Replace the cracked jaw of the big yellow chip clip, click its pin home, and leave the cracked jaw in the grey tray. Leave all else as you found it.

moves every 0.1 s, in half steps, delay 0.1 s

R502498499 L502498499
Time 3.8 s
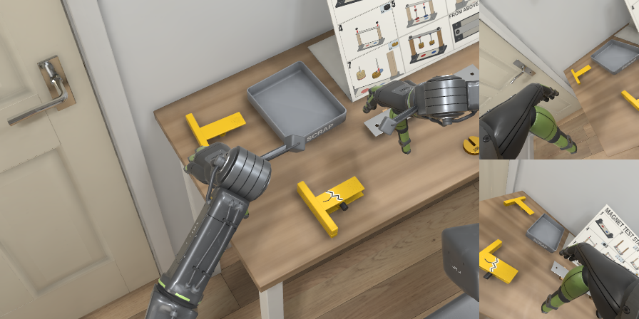C556 R556795462500600499450500586096t515488623i521606624m504606625r487607622l472604602e638772456 L478773417500600500551501414096t515512623i521394624m504394625r487393622l472396602e456759338

Lt500501499i500498499
Lt500508497i500491496m500495498r500498499
Lt499515492i500484491m500490494r500492495l499495497
Lt501520487i500478485m500481487r500485490l499489492
Lt499517487m500481486r500483488l498482484
Lt500510491i500490490m500487490l499487487
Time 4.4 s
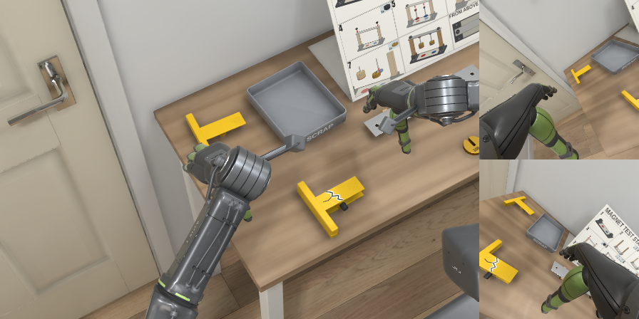C556 R556795462500600499450501586096t515488623i521606624m504606625r487607622l472604602e638772456 L478773417500600500551500414096t515530614i521377615m504380616r487382615l471388597e456759338

Lt500504495i500495494m500494494r500492494
Lr500494495l499495494
Lm500499499l500498497
Rm500498500 Ll500498498
Ri498500500m500481499r500489501l500498501 Ll500499499
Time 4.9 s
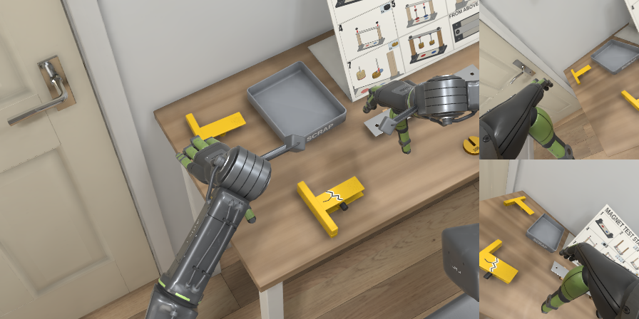C556 R556795462500600499450501586096t515488623i521606624m504606625r487607622l472604602e638772456 L478773417500600500551500414096t515536606i521370607m504370608r487369605l470376584e456759338

Ri496500500m500456485r500458494l502476507 Ll500499500
Ri495500500m502445462r502437467l506446496
Rm502459456r503449447l507439468
Ri498500500m502482469r502476456l505461455
Rr501496479l501489465
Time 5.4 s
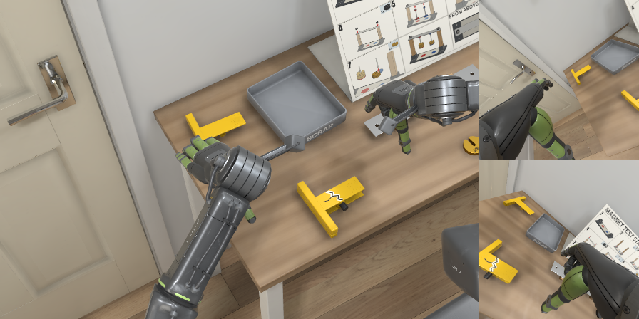C556 R556795462500600499450501586072t515488623i516604624m506545585r490540580l478541587e638772456 L478773417500600500551500414096t515536606i521370607m504370608r487369605l469375584e456759338

Rm500499494l500501484
Rm500500495r500500498l500501494
R500498497r500501496l501500497
R498500494498500501500
R496504488494498502500r500500498
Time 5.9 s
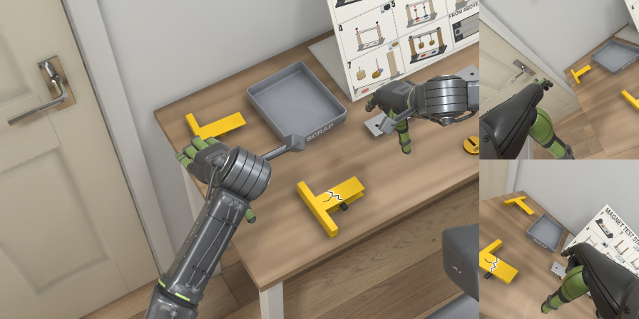C556 R556795462500600499450501586072t515488623i516605624m506544574r490540567l479539560e638772456 L478773417500600500551500414096t515536606i521370607m504370608r487369605l469375584e456759338

R492510481491496502500r500500499e500498500
R491512474486496501500e500496500
R488514466481494502500e497496500
R484518459478494505500e496504501
R482520450474494506500e496502501
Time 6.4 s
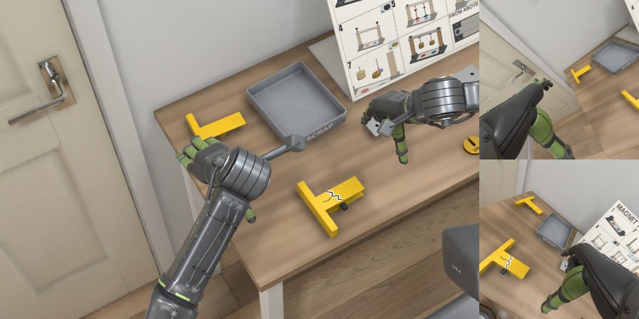C556 R553798455498599487446510584072t515488623i516605624m506544574r490540566l479539560e638772456 L478773417500600500552500414096t515536606i521370607m504370608r487369605l469375584e456760338

R480520441468494505500e496498501
R480520434463494505500e493498501
R481518426458496506500e493500501
R481514420453498505500e496500501
R483508416448500503500e493498501
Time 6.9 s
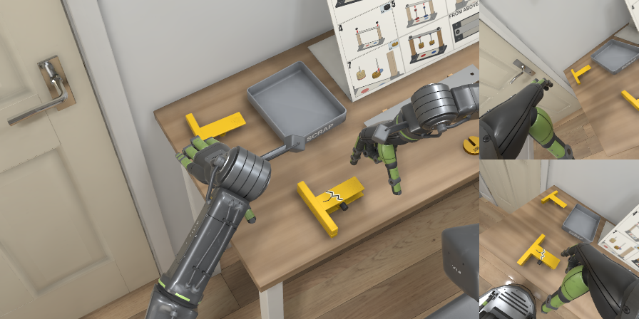C556 R546804434495587451441537572072t515488623i516605624m506544574r490540566l479539560e636772456 L478773417500600500552500414096t515536606i521370607m504370608r487369605l469375584e456759338

R483502413444504501500e491502502
R484492410442508501500e494504502
R484484410438512499500e493500501
R482476414432514496500e493498501
R478466422430518493500e491500502
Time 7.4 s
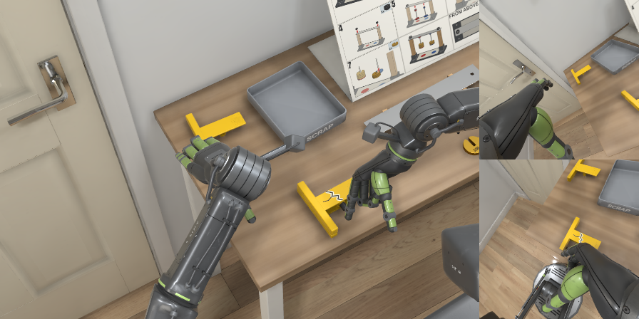C556 R542801411490553416445568549072t515488623i515605624m506544574r490540566l479539560e634772456 L478773417500600500552500414096t515536606i521370607m504370608r487369605l469375584e456760338

R476458432427524490500e491504502
R472454443423528485500e490500500
R465452457421532479500e491502502
R459452474423536475500e488504502
R454456491422540471500e490500500
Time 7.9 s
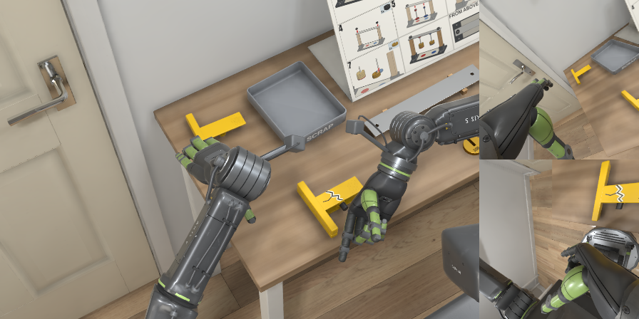C556 R531786395465485407467594497072t515488623i515605624m506544574r490540566l479539560e631772457 L478773417500600500551500414096t515536606i521370607m504370608r487369605l469375584e456759338

R449466508423542465500e490498500
R445478524422546461500e490500500
R444492538423548457500e490500500
R449506552426548454500e496500501
R455512565431550456500e497500500
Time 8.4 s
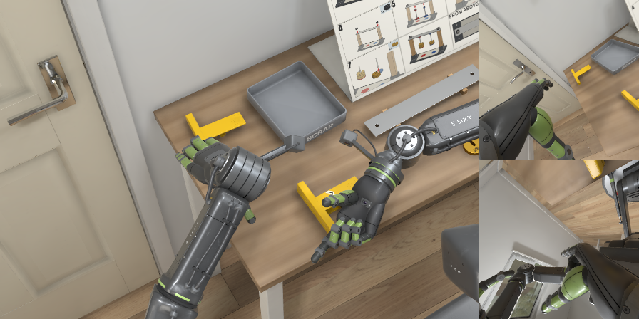C556 R514780405422455457487580441072t515488623i515605624m506544574r490540566l479539560e628771457 L478773417500600500551500414096t515536606i521370607m504370608r487369605l469375584e456759338

R464514573436552462500e504498499
R478510577445552467500e517494499
R492504582452550470500e520490496
R503502580454546473500e529494497
R514508574460544473500
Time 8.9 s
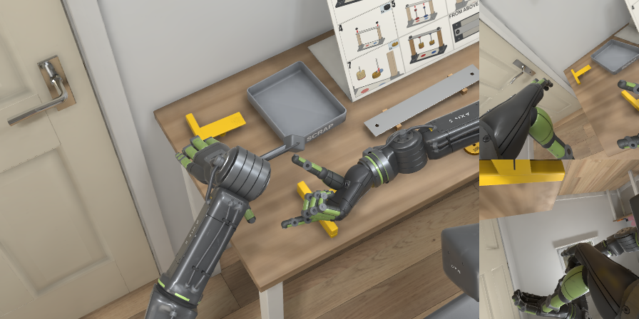C556 R508784428404477517473547416072t515488623i515605624m506544574r490540566l479539560e632770456 L478773417500600500551500414096t515536606i521370607m504370608r487369605l469375584e456759338

R523514566462542472500e529494494
R530520556462536469500e529492494
R538526544461532468500e528492493
R544530529463526468500e528496493
R547534516465522467500e526498494
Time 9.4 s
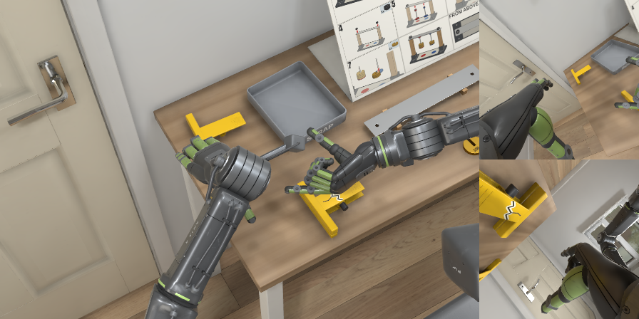C556 R515791443413512547457528414072t515488623i515605624m506544574r490540566l479539560e640768455 L478773417500600500552500414096t515536606i521370607m504370608r487369605l469375584e456760338

R549532506465520467500e523496494
R550532495465516467500
R550528485466512468500
R550522480469508471500
R550518472470504473500
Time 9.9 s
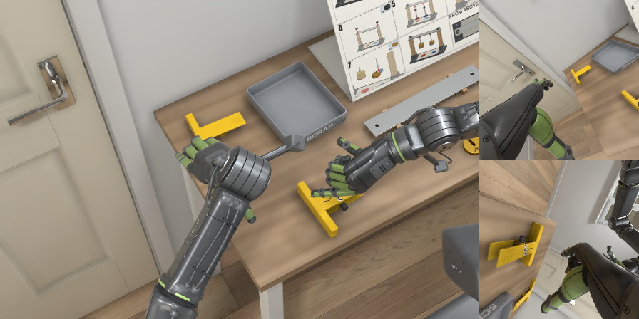C556 R529802443430552549451515414072t515488623i515605624m506544574r490540566l479539560e647767453 L478773417500600500551500414096t515536606i521370607m504370608r487369605l469375584e456759338

R547516469471502474500
R545512466473500476500e516498495
R542506466474498480500e515494493
R537502467476498481500e513494494
R536500468479496484500e509500495
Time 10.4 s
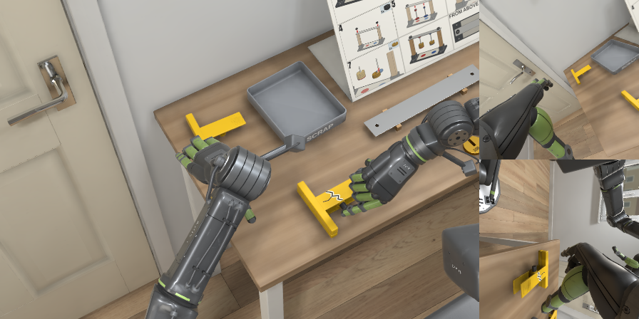C556 R542806434444576532453503412072t515488623i515606624m506544574r490540566l479539560e651766451 L478773417500600500551500414096t515536606i521370607m504370608r487369605l469375584e456759338

R533498471481496487500e512502496
R528496474484496487500e507498496
R522496477487496490500e505494496
R516496482491498492500e504500499
R513496487493498495500e504502499
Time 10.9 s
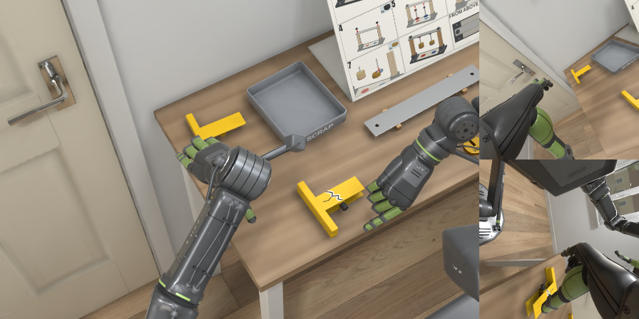C556 R550806426453586517457494410072t515488623i515605624m506544574r490540566l479539560e653766450 L478773417500600500551500414096t515536606i521370607m504370608r487369605l469375584e456759338

R508496491495498497500
hold
hold
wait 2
R503498497
hold
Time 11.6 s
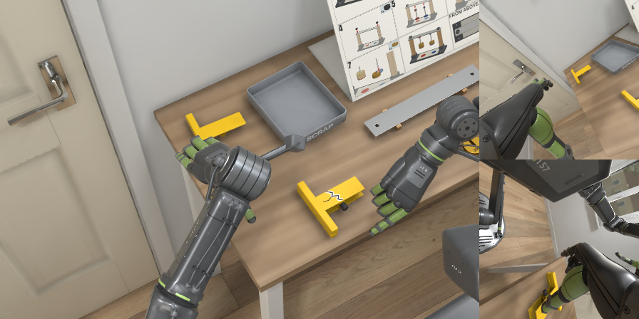C556 R551806425454588515457493410072t515488623i515605624m506544574r490540566l479539560e654766450 L478773417500600500552500414096t515536606i521370607m504370608r487369605l469375584e456759338

hold
Rt500501500i500499500 L503500497t500499501i500501501m500501501r500501501l500500501
Rt500512501i500489501 L517514496502506499500t500492508i500512510m500512510r500512510l502509510
Rt500512501i500488501 L533530493503514497500t500488510
Rt500515501i500485501 L548546492503528495500t500489508i500511508m500508506r500508506l502505505
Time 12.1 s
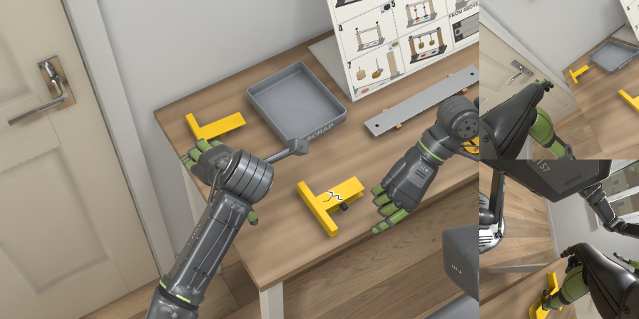C556 R551806425454588515457493410057t515497624i516596625m506544574r490540566l479539560e654766450 L482776417501600501547501412096t515530613i521379614m504378616r487378612l471383592e455761337

Rt500513500i500486500 L556554493504542492500t500491505i500505502m500502500r500504503l501503502
R500498497t500513500i500487500 L562560493505550491500t500504497i500502501m500502501l500501501
Rt500513500i500488500 L565562491504552489500t500504498m500502502
Rt500512500i500488500 L565564491503554487500t500503498
Rt500510500i500488500 L565566494503554487500t500499501e494542492
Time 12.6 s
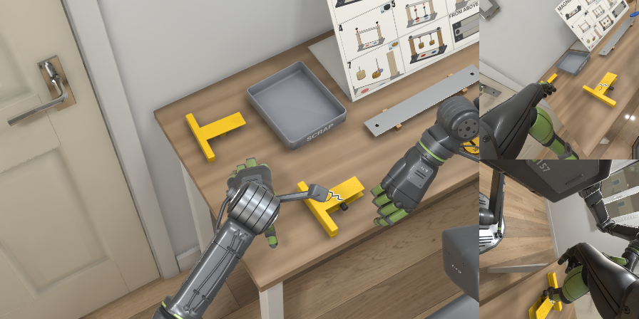C556 R551806425454588515457493410025t515518624i516574625m506544574r490540566l479539560e654766450 L500795416511599502499502400096t516527615i521383617m504383619r487382615l472386595e452773333

Rt500509500i500493500 L563568495501552486500t500497502
Rt500508500i500496500 L560568495500552487500t500486505i500507503m500505501
Rt500503500i499497500 L552564494498548488500t501468509i500517506m500510502
Rt500499500i499500500 L543556496500540490500t500499501i500499500m500499500
Rt501510497i501489497m500500499r500501499l500500498 L532544498499528493500t500511496i500492497m500495499
